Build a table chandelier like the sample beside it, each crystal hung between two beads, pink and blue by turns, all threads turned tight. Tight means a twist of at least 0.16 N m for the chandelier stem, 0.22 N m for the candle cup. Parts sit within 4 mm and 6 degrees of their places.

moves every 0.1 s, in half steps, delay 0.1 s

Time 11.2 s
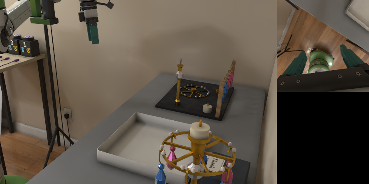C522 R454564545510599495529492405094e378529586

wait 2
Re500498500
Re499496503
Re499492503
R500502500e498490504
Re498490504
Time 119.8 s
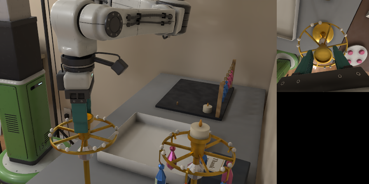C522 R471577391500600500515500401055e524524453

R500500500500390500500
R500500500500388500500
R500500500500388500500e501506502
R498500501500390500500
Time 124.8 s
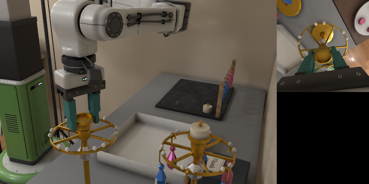C522 R471577391500600500417500444046e524523454

R498498501500610500500
R499498503500610500500e499494498
R499498503500604500500
R499498503500568500500
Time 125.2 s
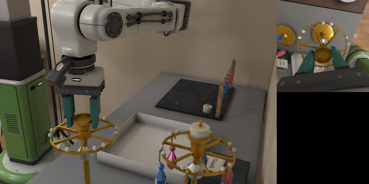C522 R471577391500600500402500520046e524522453

hold
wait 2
R498498501500500500510
R498498501500500500509
hold
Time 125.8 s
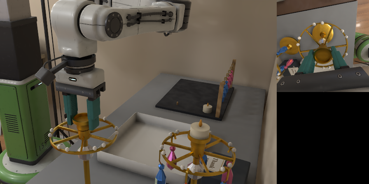C522 R471577391500600500408500540046e524522453

R501498502
hold
hold
R500500500500476500500
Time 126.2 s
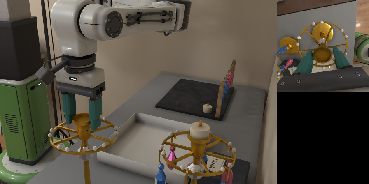C522 R471577391500600500408500540055e525522454

R500500500500432500500e500498500
R500498500500400500500
R500498500499390498500
R500500500500390500500e500504500
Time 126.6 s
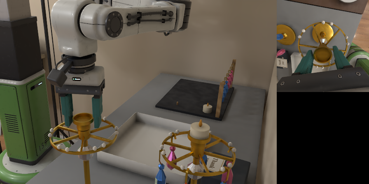C522 R471576391500600500400500499055e525522454

R498500501500390500500
R500500500500388500500e500502500
R498500501500388500500
R500500500500390500500e500500500
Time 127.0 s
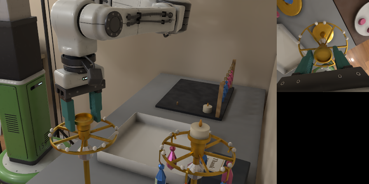C522 R471576391500600500431500427055e524523454

R500500500500390500500
R500498500500388500500
R498500501500388500500e501506502
R500498500500390500500
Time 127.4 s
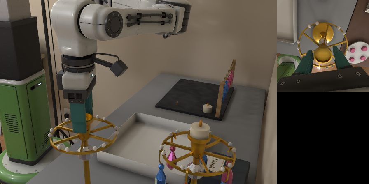C522 R471577391500600500505500400055e524524454

R500498500500390500500
R500500500500388500500e500502500
R498500501500388500500
R500498500500388500500
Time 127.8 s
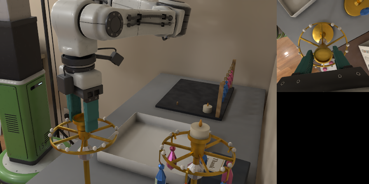C522 R471577391500600500576500435055e524525454

R500500500500390500500e496508498
R500500500500390500500
R500500500500388500500e501504502
R500500500500388500500
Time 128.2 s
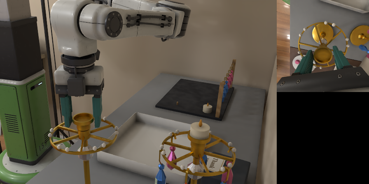C522 R471576391500600500600500509055e524526454

R500498500500390500500
R498500501500390500500e501506502
R500500500500388500500
R500498500500388500500
